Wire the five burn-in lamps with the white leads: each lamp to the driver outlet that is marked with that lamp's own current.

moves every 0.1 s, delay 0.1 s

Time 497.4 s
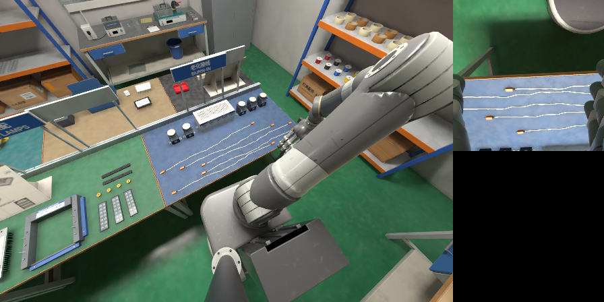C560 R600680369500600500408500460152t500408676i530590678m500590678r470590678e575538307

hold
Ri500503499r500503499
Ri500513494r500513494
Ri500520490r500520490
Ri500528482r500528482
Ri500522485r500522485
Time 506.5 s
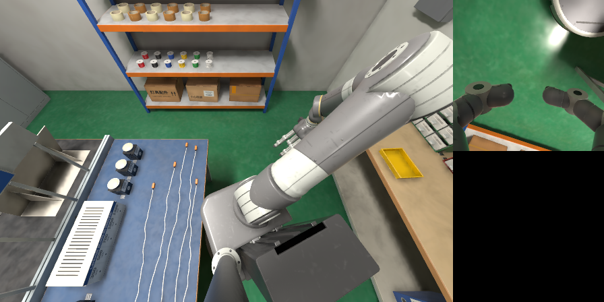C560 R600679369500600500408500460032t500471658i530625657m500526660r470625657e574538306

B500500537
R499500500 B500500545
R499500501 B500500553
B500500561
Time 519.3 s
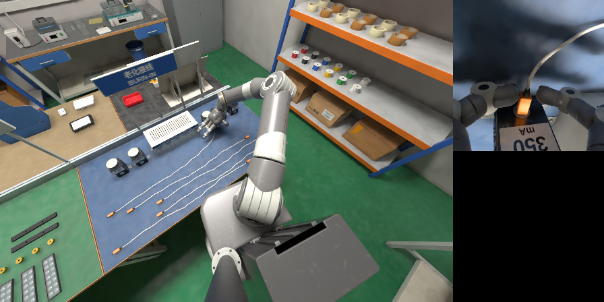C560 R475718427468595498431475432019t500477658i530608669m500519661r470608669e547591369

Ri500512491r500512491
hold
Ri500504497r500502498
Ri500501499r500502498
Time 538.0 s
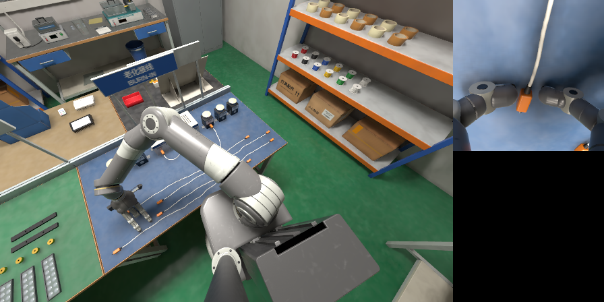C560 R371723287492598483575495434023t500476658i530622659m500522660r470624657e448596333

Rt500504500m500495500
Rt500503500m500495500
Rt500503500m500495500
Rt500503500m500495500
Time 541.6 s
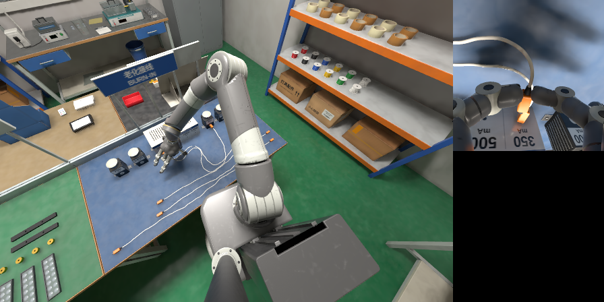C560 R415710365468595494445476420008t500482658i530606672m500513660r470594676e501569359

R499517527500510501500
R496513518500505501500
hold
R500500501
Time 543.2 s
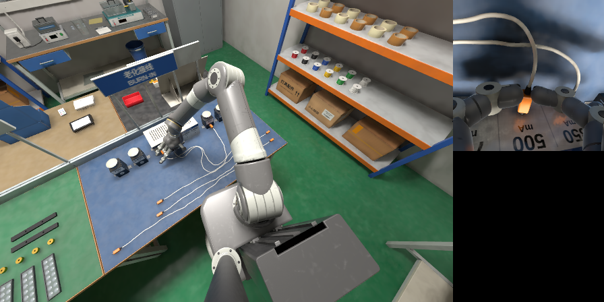C560 R411716379468595496434474430008t500482658i530606672m500513660r470594676e500579364

R494499508
R493499509
R493499509
hold
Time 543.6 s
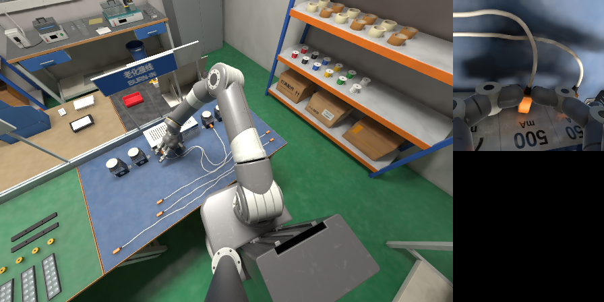C560 R410716381468595496434474430008t500482657i530606672m500513660r470594676e499580365

R496499506
hold
hold
R498499503
R500499501
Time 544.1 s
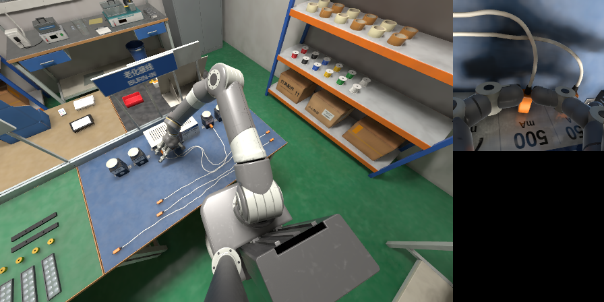C560 R410716381468595496433474430008t500482657i530606672m500513660r470594676e499581365

R500499500
R501499499
hold
hold
Rt500508496i500501499m500488494
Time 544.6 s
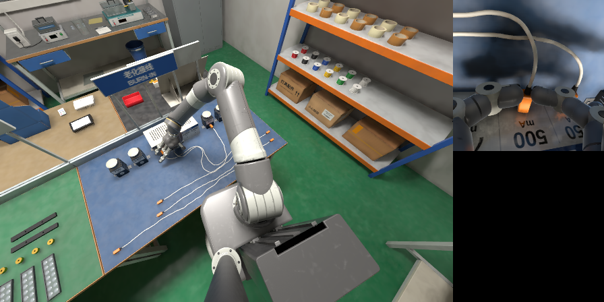C560 R411716380467594497434475430008t500482658i530606672m500513660r470594676e500580364

Rt500499500i500501500m500499500
Rt500498500m500501500
Rt500497500i500502499m500503500
Rt500496500m500504500
Ri500499501
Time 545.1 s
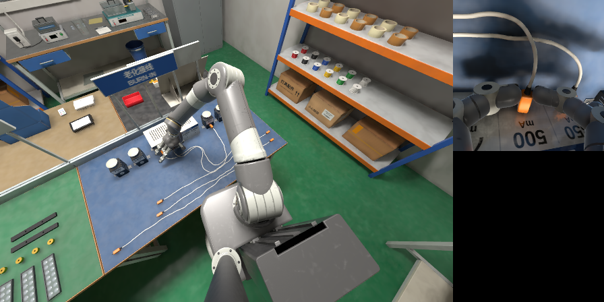C560 R411716380467594497434475429013t500479658i530606671m500515660r470594676e500580364

R500500500t500499500i500502499m500503500r500504498
Ri500510493r500516492
Rt500501500i500508494r500520489
Ri500513490r500519488
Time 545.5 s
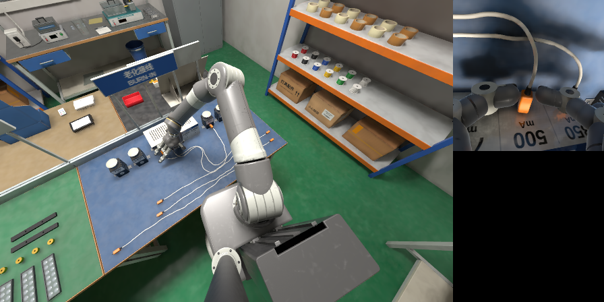C560 R411716380467594497434475429018t500478658i530611668m500518660r470603672e500580364

Rt500501500i500510491r500515489
Ri500509492r500511491
hold
R504494497t500493500i500504497m500508500r500504497
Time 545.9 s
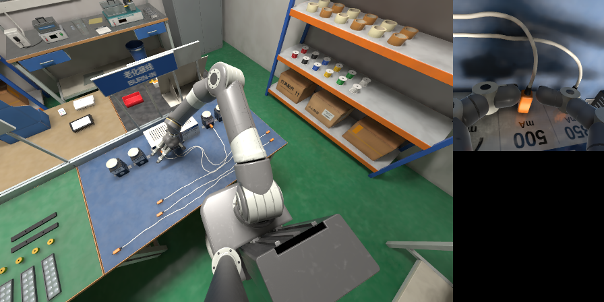C560 R411716380467594497434475429017t500478658i530622659m500519660r470621660e500580364

R511484491r500502498e513483496
R523478489500504500500r500501499
R535478492501511499500
R542482498501516498500r500504496
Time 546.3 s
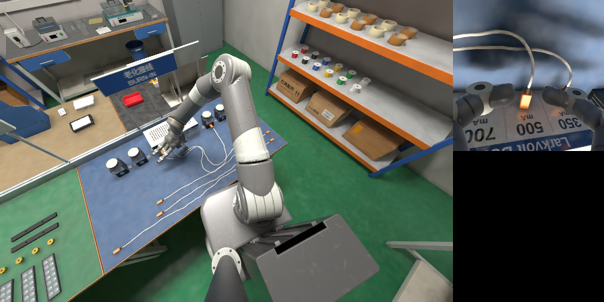C560 R418709377467594499430475433030t500472658i530625657m500526660r470621660e504572362

R546486503501517498500r500505496
R548491507500517497500
R549494510500518497500
R548496511501518497500r500501499
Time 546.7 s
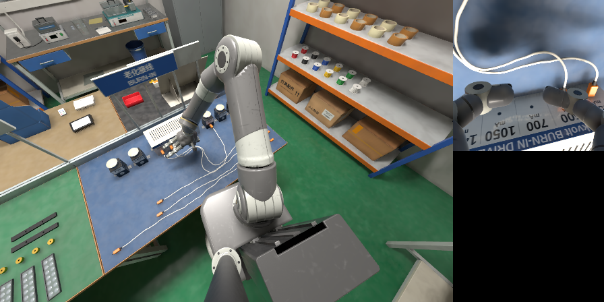C560 R439703379471595508414478453032t500471658i530625657m500526660r470625657e508556352

R547496511501517497500
R547497513500517497500
R548499514500517497500
R548500514500517497500
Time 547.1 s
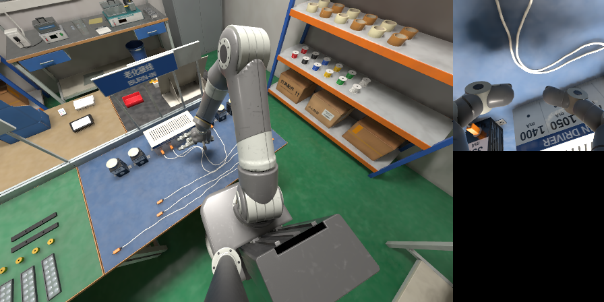C560 R460702385478596516404481478032t500471658i530625657m500526660r470625657e510548345

R547499514500517497500
R547500514500518496500
R547501515500518497500
R546502515499517497500
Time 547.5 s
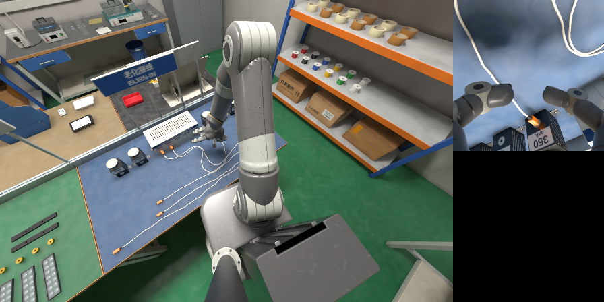C560 R481702391487597521401485505032t500471658i530625657m500526660r470625657e513545342

R548503515499517497500
R548504515499518497500
R546504515499518497500
R546505516499517497500
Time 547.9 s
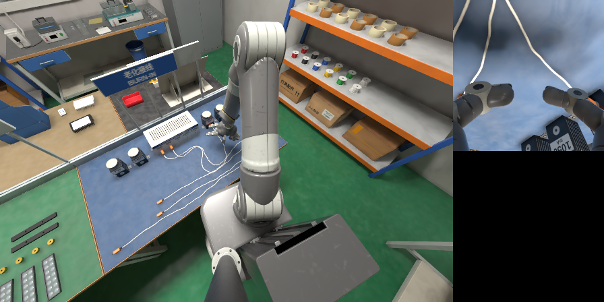C560 R503703398496598521406489532032t500471658i530625657m500526660r470625657e518546344

R547506516499517497500
R546508516499517498500
R545509516499517498500
R539512514499514498500
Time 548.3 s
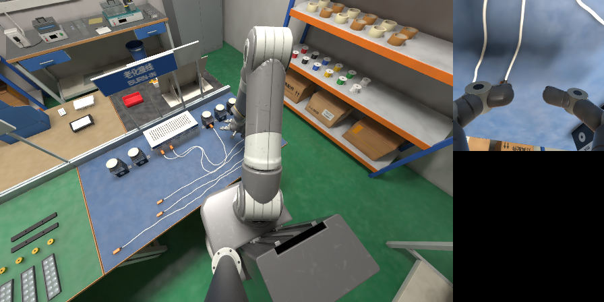C560 R524707405505598519417493556032t500471658i530625657m500526660r470625657e525549348

R529515510499509499500
R517512506
R507505502500501499500
hold
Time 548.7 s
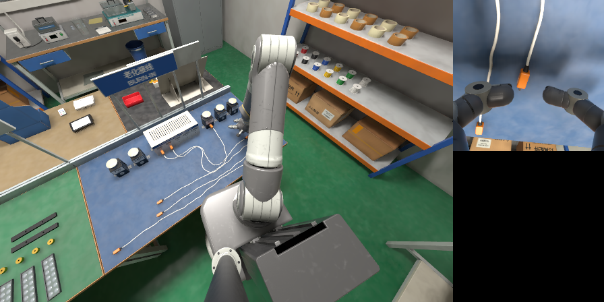C560 R535712409508598517424495565032t500471658i530625657m500526660r470625657e530555353

hold
hold
R499508500t500501500m500498499
R499516500t500503499i500497502m500495498r500496503
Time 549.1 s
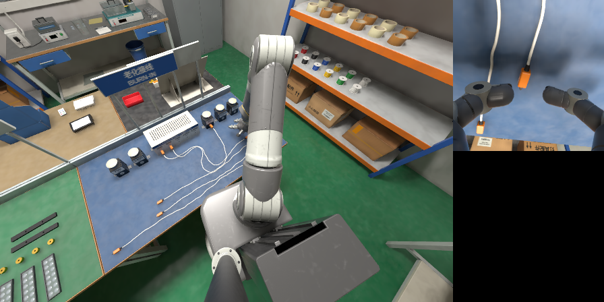C560 R535712409508598517425495565032t500471658i530625657m500526660r470625657e529555353

R499520500500501500500t500501500i500499500m500499500r500499500
R500519499t500502499i500499501m500497499r500497503
R500516499t500502501i500502498m500499501r500503498
R500512500t500501500i500501500m500498500r500501500
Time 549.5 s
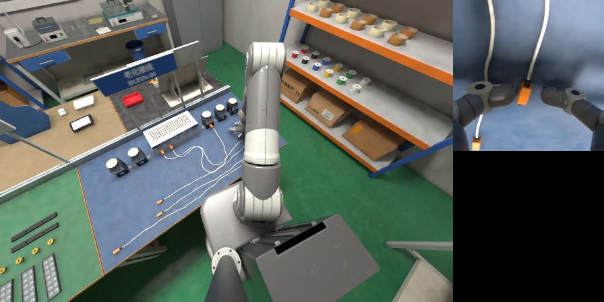C560 R534721408509598517425495566027t500473657i530624658m500523659r470623658e527561358

R500506500t500502499i500496503m500497499r500497503
Rt500501500i500502498m500499500r500500499
Rt500502499i500499500m500497499r500499501
Ri500494505r500496503
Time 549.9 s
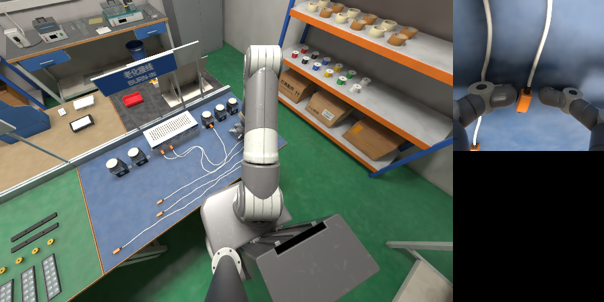C560 R534723409509598517425495566023t500475657i530622659m500521659r470622659e526564359

Rt500503501i500502498m500498501r500502498
Rt500504501m500496501
Rt500504501
Rt500504500m500495500
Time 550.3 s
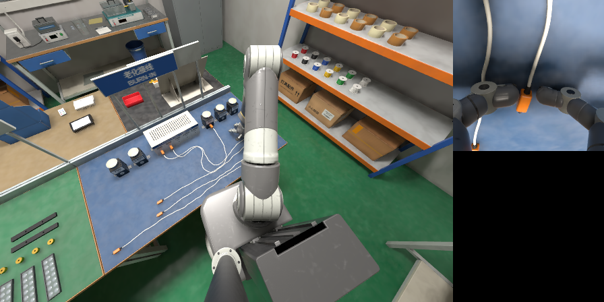C560 R534723409509598517425495566017t500478658i530623658m500518660r470623658e526564359

Rt500504500m500495500
Rt500504500m500495500
Rt500499500m500499500
Rt500501499i500497503m500497498r500497503
R500501500i500494505r500494505
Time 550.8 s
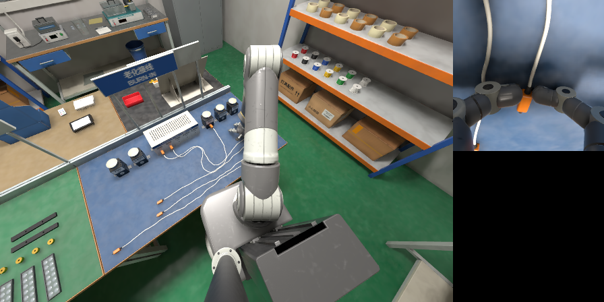C560 R534723409509598517425495566010t500481658i530625657m500514661r470625657e526564359

Rt500503498i500493506m500496498r500493506
Ri500492506r500492506
Ri500492506r500492506
Rt500502499i500492506r500492506
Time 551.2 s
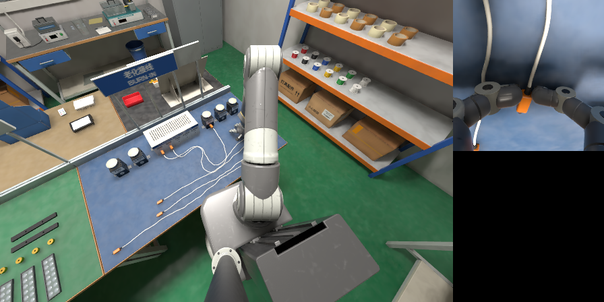C560 R534723409509598517425495566010t500481658i530618662m500514660r470618662e526564359

Ri500492505r500493505
R501498500t500504498i500492505m500494497r500495504
R501488500500498500500t500508496i500492505m500487493
R500477501500495500500t500513493m500480488r500496502
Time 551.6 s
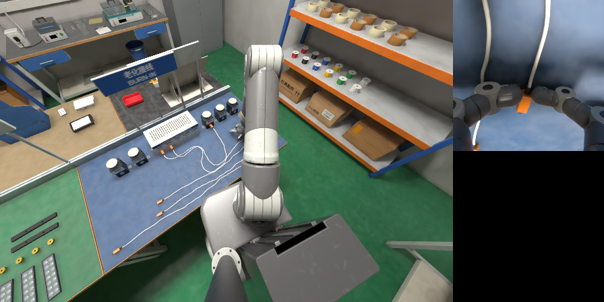C560 R534722409508598517425494566009t500481658i530613666m500513660r470609669e527563359

R500473504501489500500t500514492i500494504m500479487
R500476507501484501500t500515492i500493504m500478487r500496502
R500479511501482502500i500492504r500493504
R501481515502482503500i500492504m500478486r500492504
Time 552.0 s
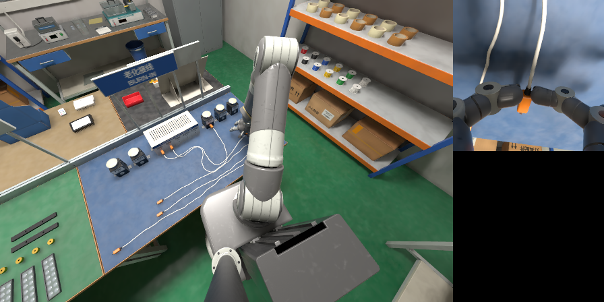C560 R534712410505598520416493553008t500482658i530605671m500513659r470605671e535556353

R500484519502482503500i500494503
R500487521501482503500i500495503r500495502
R500491523501482503500
R500495524501482503500
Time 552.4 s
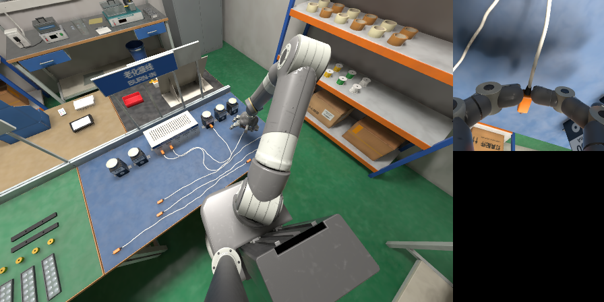C560 R534705418495598522404489528008t500482658i530597675m500513660r470597675e551556349

R499498524501482503500
R498501524501482503500
R498503524501482503500
R497504524500482503500
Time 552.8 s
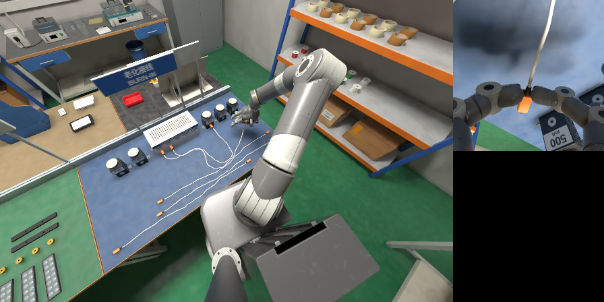C560 R533704428486597520401486500008t500482658i530595676m500513660r470596676e565566350

R497506524500482503500
R496508523501482503500
R496509522501482503500
R495509522500482502500
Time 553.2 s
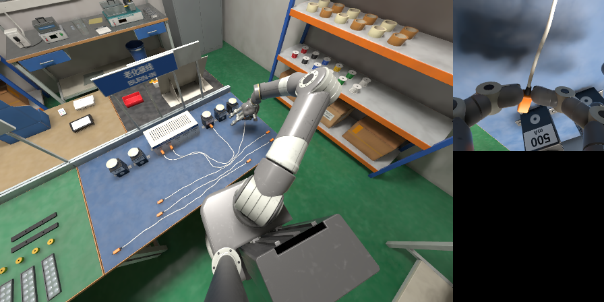C560 R532706439477596514406481472008t500482658i530595676m500513660r470596676e573580354

R494510521500482502500
R493512520500482502500
R493513520500482502500
R492513520499483502500
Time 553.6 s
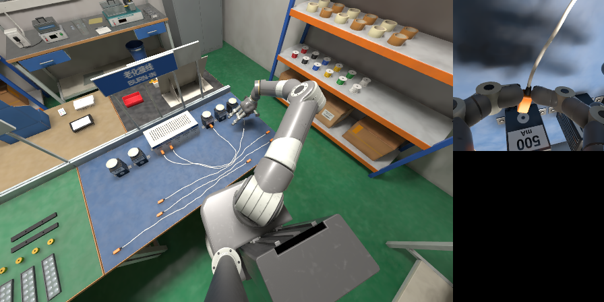C560 R529711448470595506418478447008t500482658i530595676m500513660r470596676e571596361

R491514518499486502500
R491514515500489501500
R494509508500494500500
hold
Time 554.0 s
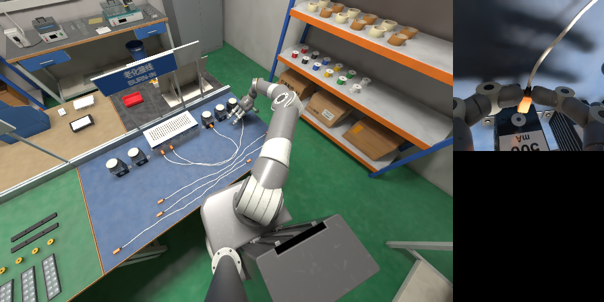C560 R525717456467594497433474431008t500482658i530595676m500513660r470596676e561612368

R500499500501500500500
hold
hold
R497500504
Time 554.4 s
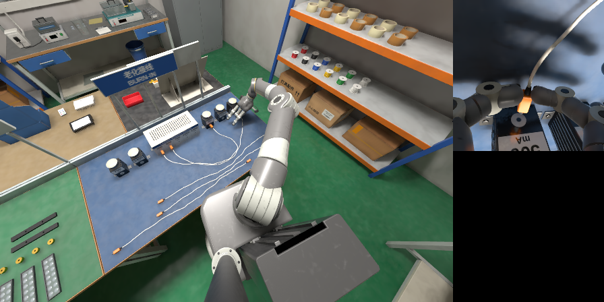C560 R525717456467594497434475429008t500482658i530595676m500513660r470596676e559613368

R495500508499500499500
R494501508
R494500507
R496500505
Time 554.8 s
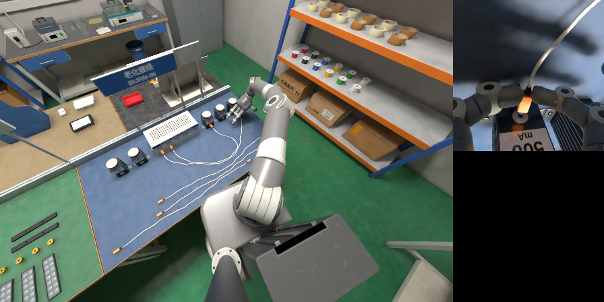C560 R523718459468594496434474430008t500482658i530595676m500513660r470596676e555616370

R495500504
R494500505
R494499507
R493499507
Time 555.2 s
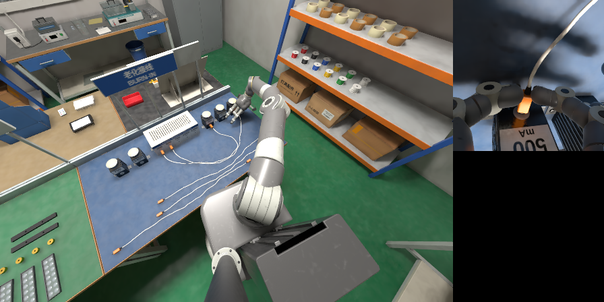C560 R521718461468595496433474430008t500482658i530595676m500513660r470596676e552618371

R492499507
R493500506
R493499504
hold
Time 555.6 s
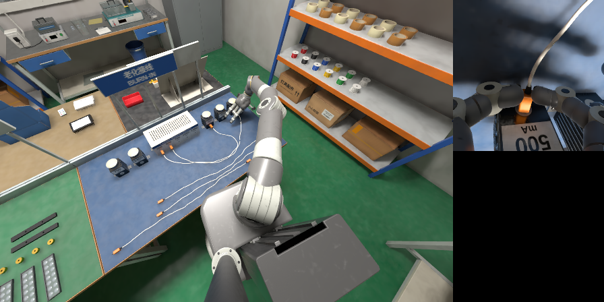C560 R520718462468595496433474430008t500482658i530595676m500513660r470596676e549620372

hold
R496499502
R498499499
R499499499
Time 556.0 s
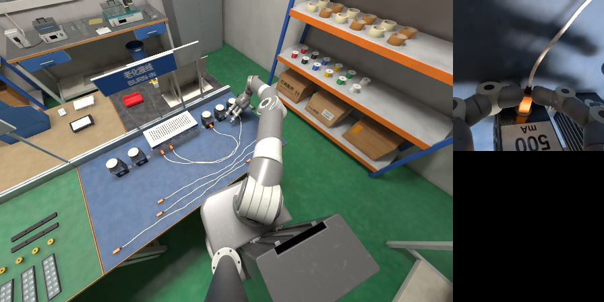C560 R520718462468595497433475430008t500482658i530595676m500513660r470596676e549619372

R499500499500499500500
R499500499
hold
hold
R499500499t500508496m500488494
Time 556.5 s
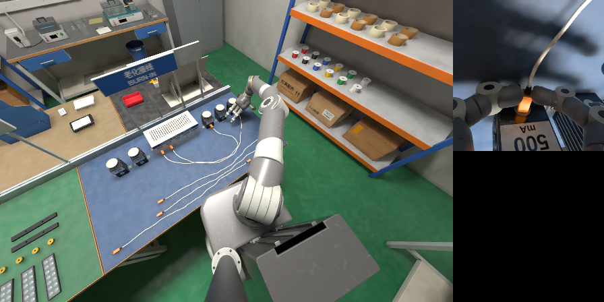C560 R521717462468595497434475430008t500482658i530595676m500513660r470596676e551618371

R499500499t500500499m500499500
Rt500498500m500501500
Rt500497500m500503500
Rt500496500m500504500
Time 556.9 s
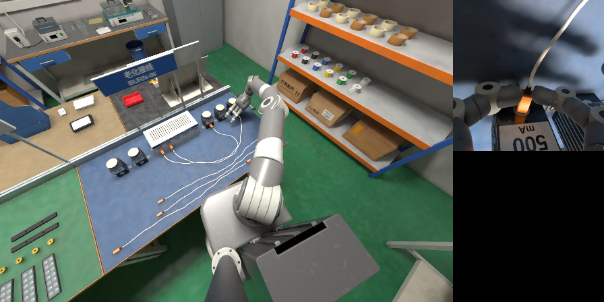C560 R521717461468595496434475429011t500480658i530595676m500514660r470596676e551618371

hold
Ri500502499m500503500r500502499
Rt500501500i500515492m500502500r500514492
Rt500501500i500517491r500517491
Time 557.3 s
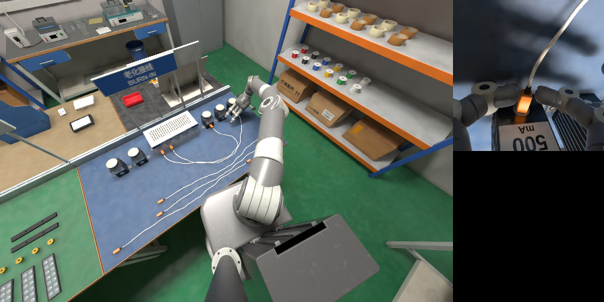C560 R521717461468595496434475429017t500477658i530596676m500518660r470597675e551618371

Ri500516490r500516490
Ri500515489r500514490
Ri500513490r500512490
Ri500510492r500509493
